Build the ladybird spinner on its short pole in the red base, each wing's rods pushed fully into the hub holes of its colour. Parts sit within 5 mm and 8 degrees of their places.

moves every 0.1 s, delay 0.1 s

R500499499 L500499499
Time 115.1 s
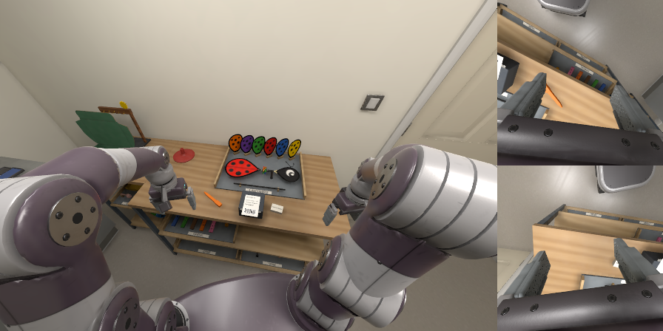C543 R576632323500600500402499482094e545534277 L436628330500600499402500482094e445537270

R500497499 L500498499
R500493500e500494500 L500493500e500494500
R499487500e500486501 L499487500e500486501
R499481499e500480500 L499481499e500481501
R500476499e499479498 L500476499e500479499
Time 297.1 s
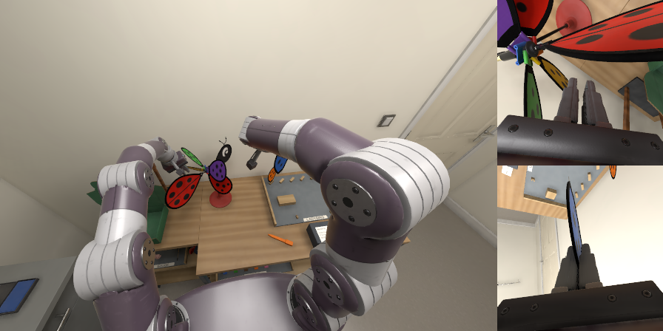C543 R527594371548568555424501565007e534534280 L419649395513593535415529455012e430571312

R445490516501484500500
R445491517501484500500
R445492517500484500500
R445494517500483500500
R445495517501482500500
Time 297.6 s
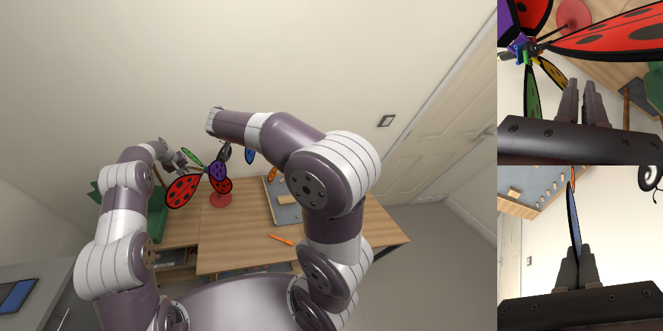C543 R495589381530568567408502539007e522538289 L419649395513593535415529455012e430571312

R445497517501482500500 L501499499
R445500518501482500500
R445502518501482500500
R446506519501481500500
R447510519501480500500
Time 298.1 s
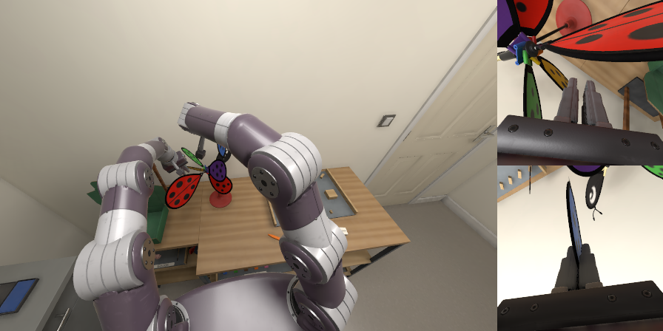C543 R465591390507567573400503507007e510545298 L419649395513593535415529455012e430571312

R450517519501480500500
R456523519501481500500
R465529517501482500500
R476532514501483500500
R486530511501486500500
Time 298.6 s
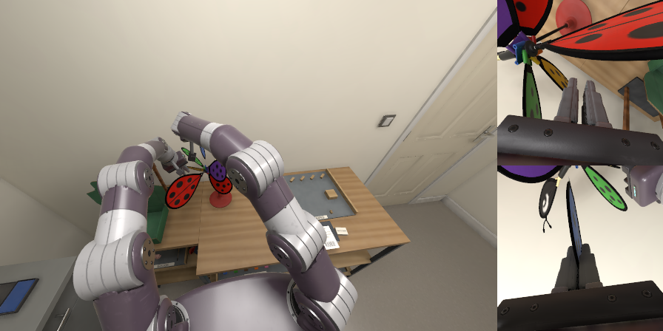C544 R444603399485567572403504476007e502555307 L419649395513593535415529455012e430571311

R492527507501489500500
R497521504501493500500
R500514501
R501506499
hold
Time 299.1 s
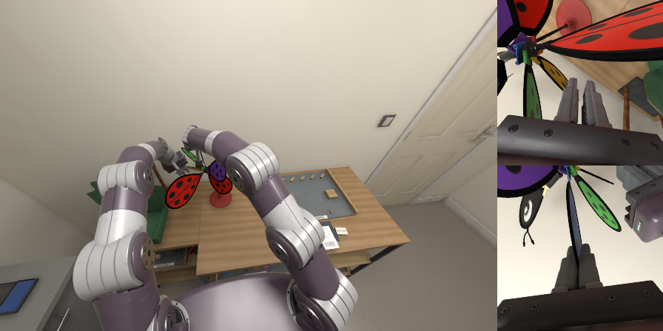C544 R440615402476566571407505463007e501559311 L419649394513593535415529455012e430571311

R501500499
hold
hold
hold
R503498499 L502499499
R504498499 L503498499
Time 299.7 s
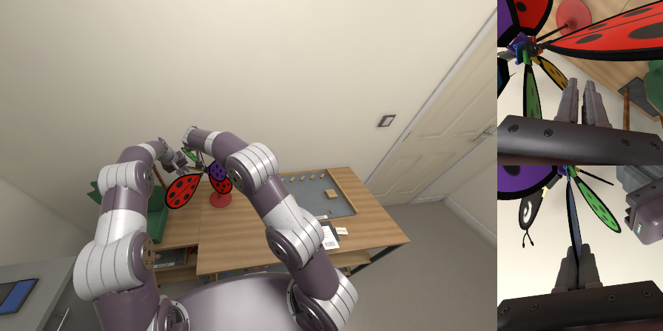C544 R440615403476567570407505463007e501559311 L419649395513593535415529455012e430571311

R504499499
L502499499
hold
hold
R502500496
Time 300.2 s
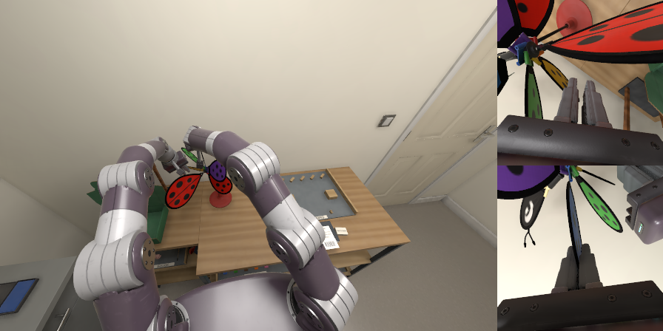C544 R441615403476567571407505463007e501559311 L419649395513593535415529455012e430571312

R503500493499500501500
R504500491
R504500492
hold
hold
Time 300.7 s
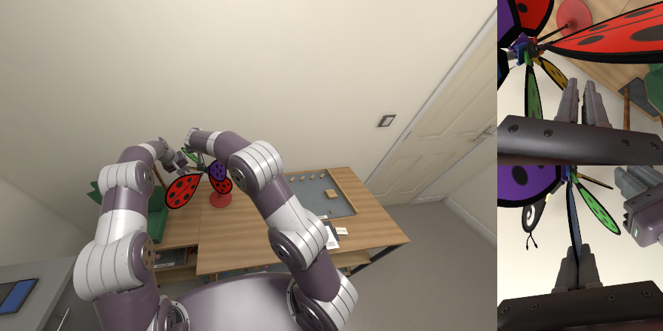C543 R442615400475567570407503463007e502557310 L419649395513593535415529455012e430571312

R501499499
hold
hold
R502500498
R502502498501500501500
R502502499
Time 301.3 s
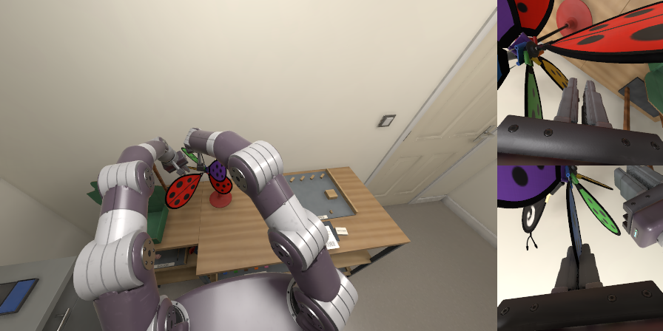C543 R442616400475567570407503463007e502557309 L419649395513593535415529455012e430571312

R501502500
R501502500
R501503499
hold
hold
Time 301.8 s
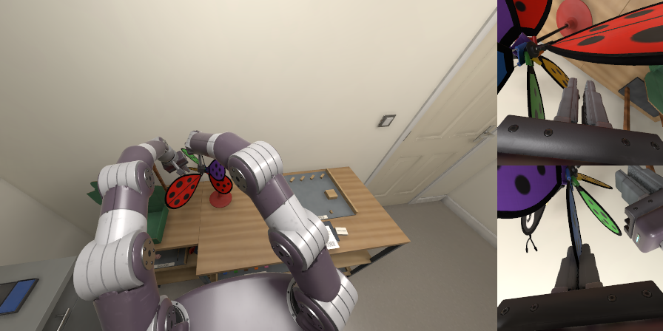C544 R442618400475566570407503463007e502557310 L419649395513593535415529455012e430571312

hold
R500500500499500499500
R499503501499500497500
R499505501499500497500
R500506500
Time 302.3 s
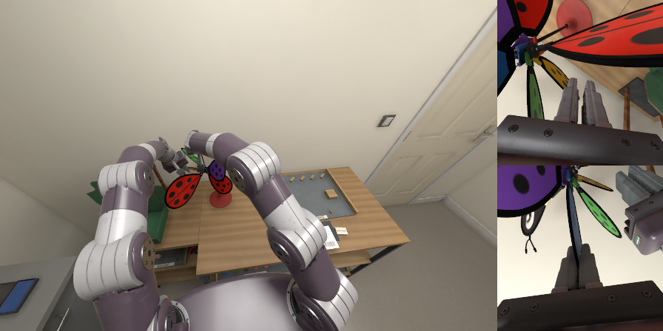C543 R442618400476568570407505463007e501558311 L419649395513593535415529455012e430571312

R501507499
R502510499
R503512500
R503514501498501499500
R503514501
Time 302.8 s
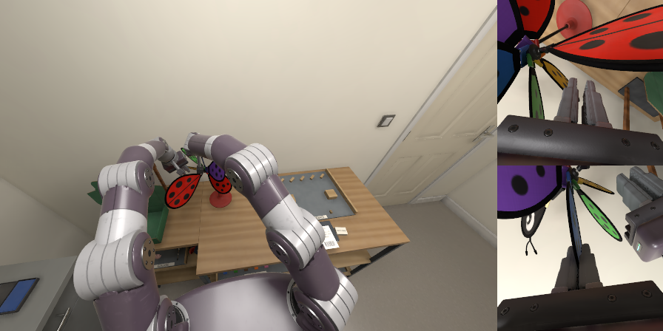C543 R441620402476567571407505463007e500560313 L419649395513593535415529455012e430571313

hold
R503510500
R503507500
R503503500
R503500500
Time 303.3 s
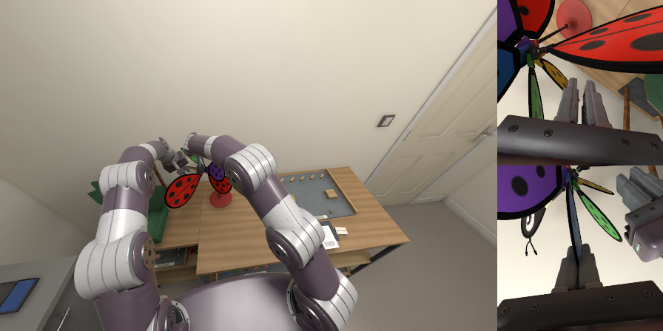C543 R441620401477567570407506464007e500560312 L419649395513593535415529455012e430571313

R503497499
R502495498
R502495498
hold
hold
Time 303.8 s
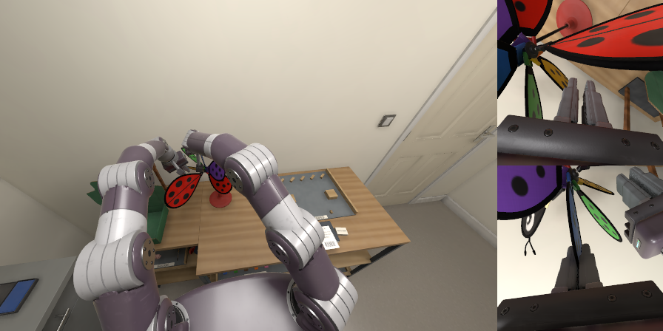C544 R441618401478569569407506464007e500559311 L419649395513593535415529455012e430571311

hold
R503499498501500502500
R505499497502500503500
R509500495504499505500
R511500493506499508500
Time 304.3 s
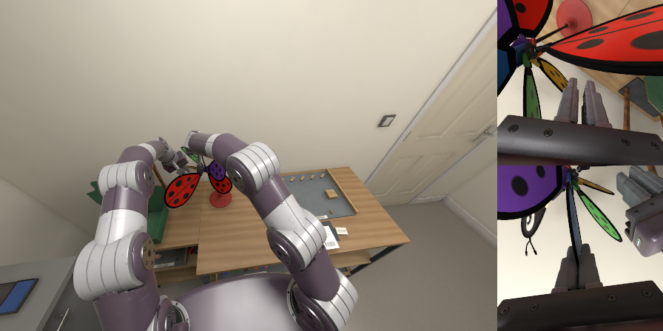C544 R442618400475566571407504464007e503557309 L419649395513593535415529455012e430571311

R512501491506499509500
R512502490505499508500
R509502492503499506500e509498494
R506501494502500504523e505499498
R503501497501500502500
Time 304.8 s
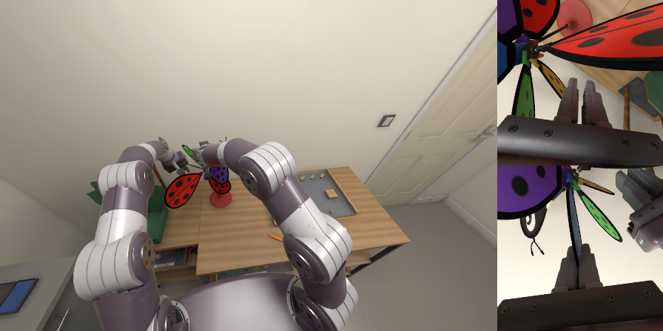C543 R447619397465555576408494462007e508554306 L419649395513593535415529455012e430571312

R502501498
hold
R502498498
R502493497
R504486494
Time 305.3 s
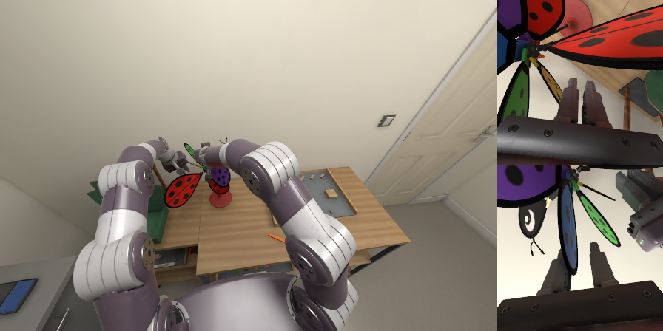C543 R448619396464554576408493462030e508554305 L419649395513593535415529455012e430571312

R507476490
R511468487500501500500
R524474487499507501500
R539486489499513501500
R550499492498517501500
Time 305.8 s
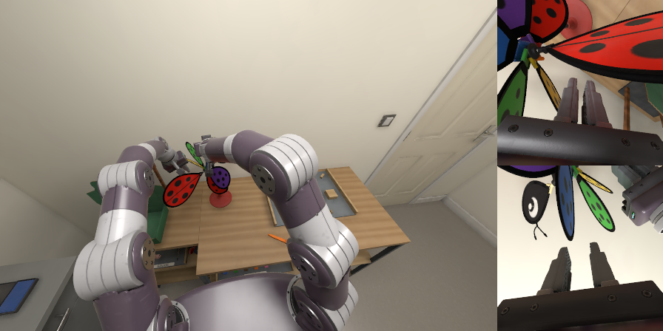C543 R455606391469554578405492468030e516544297 L419649395513593535415529455012e430571312

R555509493497518500500
R557513494498518500500
R558515494498519501500
R558516493497519501500
R558516493497518500500
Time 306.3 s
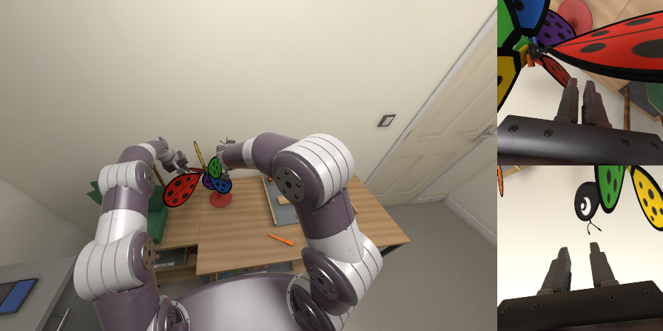C543 R482611389492556582401490497030e522541293 L419649395513593535415529455012e430571312

R557516493498518500500
R557516493498518500500
R557517493498518501500
R557517492498518501500
R556518492497518500500
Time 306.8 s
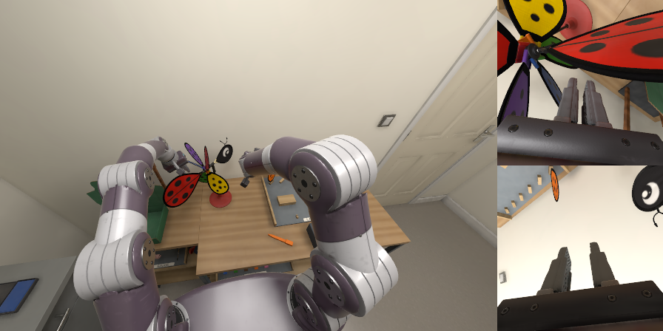C543 R515620385519560577406488533030e528541292 L419649395513593535415529455012e430571312

R556518492498518500500
R556518492498517500500
R556517492498517500500
R555518491498517500500
R555518491498517501500
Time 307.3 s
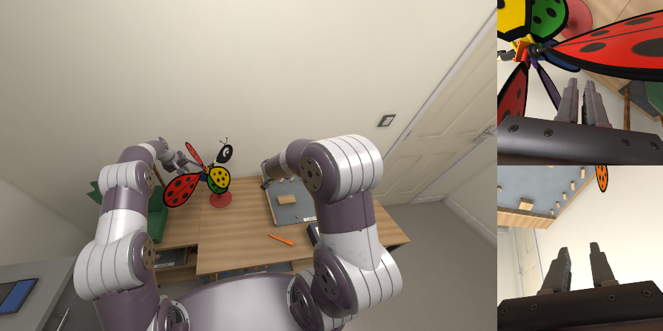C543 R545630382541564565421490560030e533543298 L419649395513593535415529455012e430571312

R555518491498517501500
R554518492498516500500
R554518492498516500500
R554519491498516500500
R554519490499516500500
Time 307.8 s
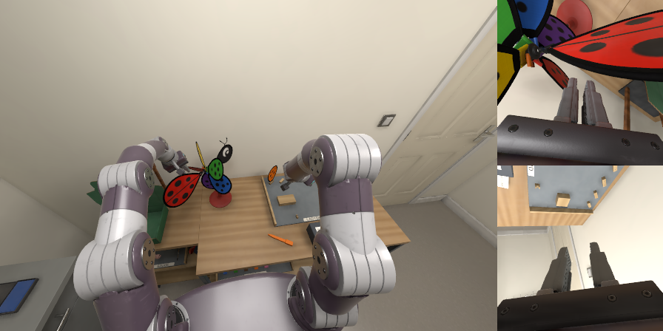C543 R574640378557567548443491581030e541548307 L419649395513593535415529455012e430571312

R553518490499516500500
R553518490498515500500
R552519491498515500500
R552520491498515500500
R552519491499515500500 L500498499
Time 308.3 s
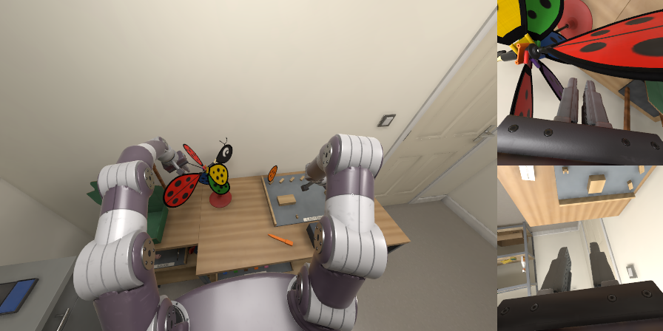C543 R599650375567569529465494594030e551555316 L419649395513593535415529455012e430571312

R552519490499515500500 L499495498501500500500
R551520490499514500500 L498492496503500501500
R550521490499514500500 L497485494507500501500
R550520491499514500500 L496479492510500502500
R550521491498514500500 L495475491511500502500
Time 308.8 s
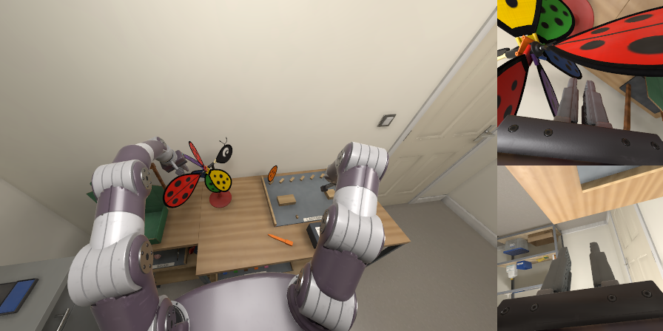C544 R630663370571570506495497600030e570571325 L418644393512590542415531458012e430565305

R548522491499513500500 L495473491511500502500
R544523491499512500500 L495474491511500502500
R538522492499511500500 L495478492510500502500
R525517494500508500500 L495484494507500501500
R513512496500505499500 L496489496505500501500
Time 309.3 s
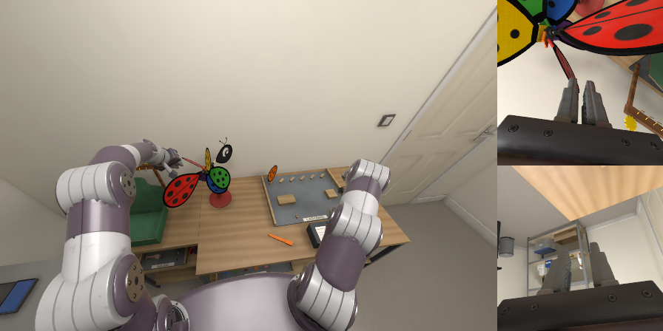C543 R651674367570571489516500599030e581587330 L416632390508581558414535464012e432557295

R505506497 L497495497
hold
hold
hold
hold
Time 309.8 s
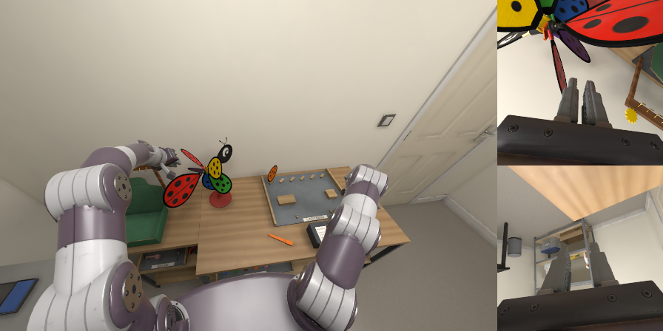C543 R655678366570570486520500598030e584592330 L415629389507578562413535465012e432556293

hold
R498498499
R497498499 L498499498
hold
hold
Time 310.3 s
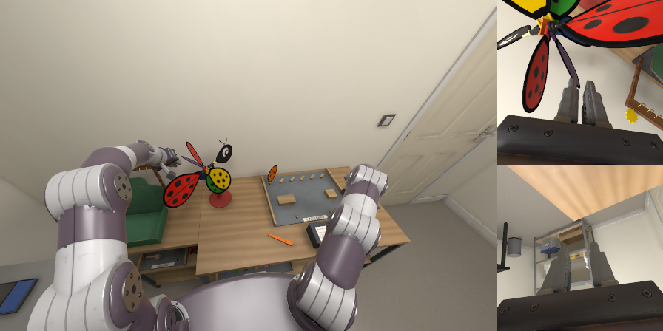C543 R655677366570570486520500598030e583592330 L415629389507578562413535465012e432556293

R499499498
hold
hold
B500499502
B498498507
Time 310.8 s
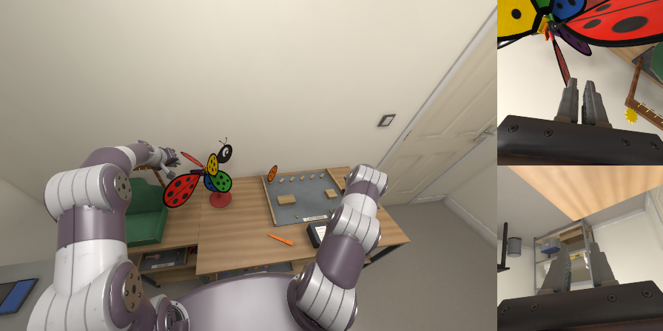C543 R655678366570570486520500598030e583592330 L415629389507578562413535465012e432556293

B495496516
L499499498 B493493525
B491489534
B488487542
B486485550
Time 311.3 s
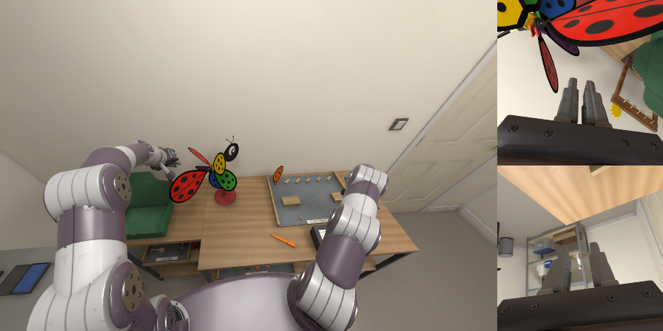C544 R655677366570570486520500598030e583592331 L415629389507578562413535465012e433556291

B485483557
B483481563
B482479568
B481478572
B480477576
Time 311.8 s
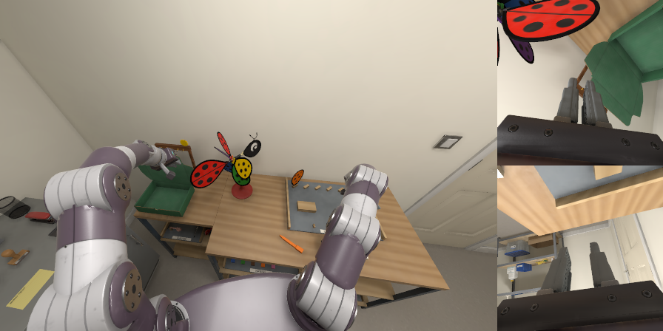C543 R655677366570570486520500598030e583592332 L415629389507578562413535465012e432556290

B479476579
B479475580
B479475581
B479475580
B479476578
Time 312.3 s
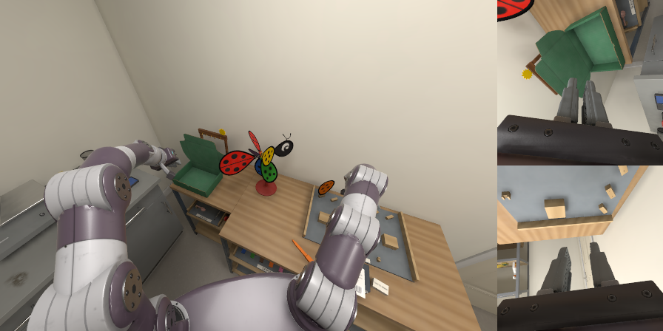C543 R655678366570570486520500598030e582592332 L415629389507578562413535465012e432556290

B480477576
B481478572
B482479568
B484481562
B485483556
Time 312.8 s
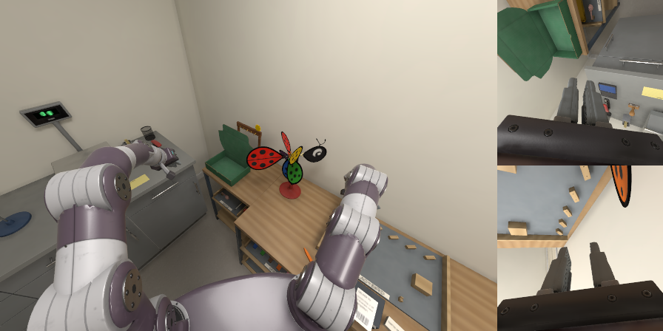C543 R655678366570570486520500598030e582592332 L415629389507578562413535465012e432556291

B487486549
B489488541
B491490533
B493493524
B496496515
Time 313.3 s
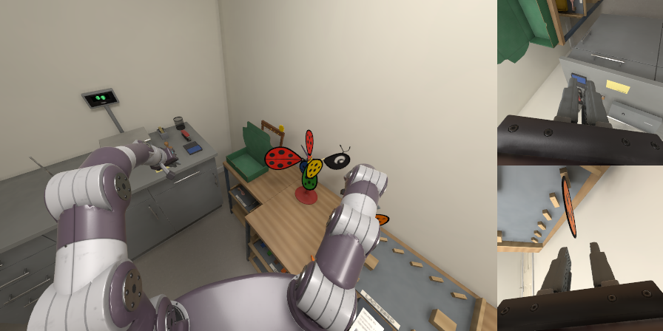C543 R655677366570570486520500598030e583592331 L415629389507578562413535465012e432556293

B498498507
hold
hold
hold
hold
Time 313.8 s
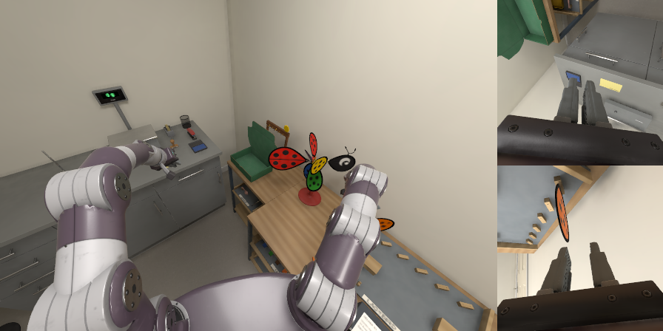C544 R655678366570570486520500598030e583592330 L415629389507578562413535465012e432556293

hold
hold
hold
hold
hold
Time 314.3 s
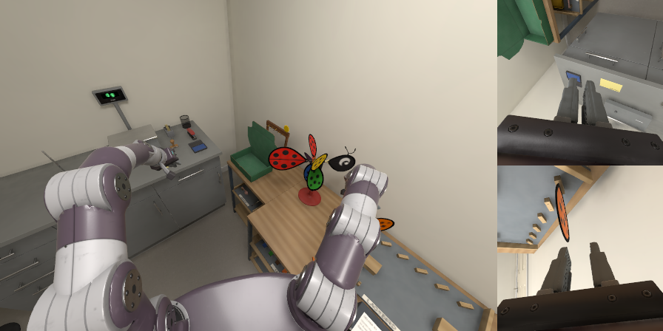C543 R655678366570570486520500598030e583592330 L415629389507578562413535465012e432556293

hold
hold
hold
hold
hold
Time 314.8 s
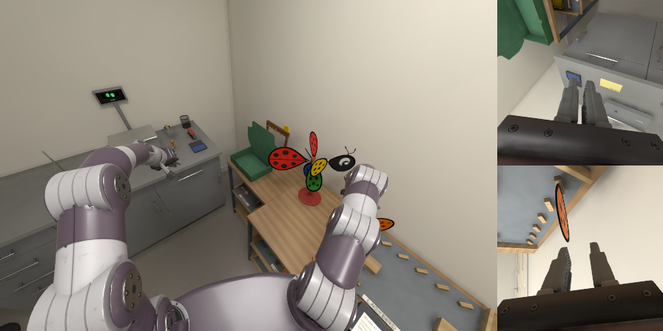C543 R655678366570570486520500598030e583592330 L415629389507578562413535465012e432556293

hold
R502502496
R505507493
R510513488500501500500
R515518484500502500500
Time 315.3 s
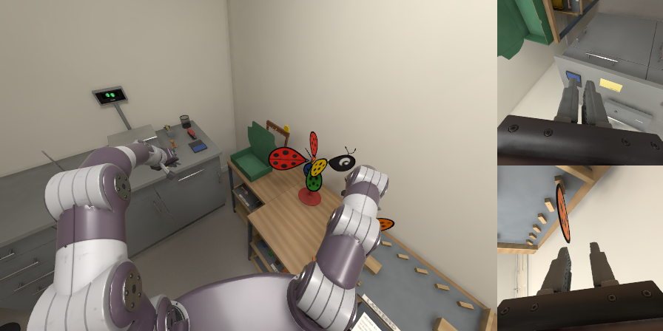C543 R657680364570570486520500598030e586595330 L415629389507578562413535465012e432556293

R516521482500502500500
R517521483
R517521485501501499500
R517520487501501499490
R516517492
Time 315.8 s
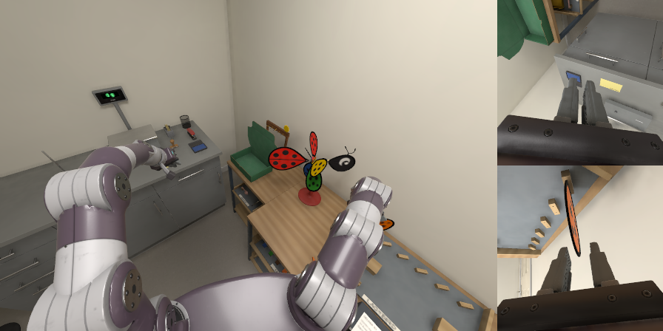C543 R666692356569570483524499597030e592606327 L415629389507578562413535465012e432556293

R514513495500500500500
R510509496
R507505497
R503502498
hold
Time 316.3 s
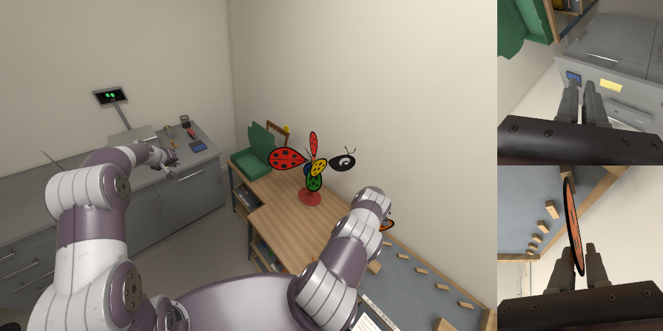C543 R672699354569571483524500597020e595614325 L415629389507578562413535465012e432556293

hold
R499498499500500500480
hold
hold
hold
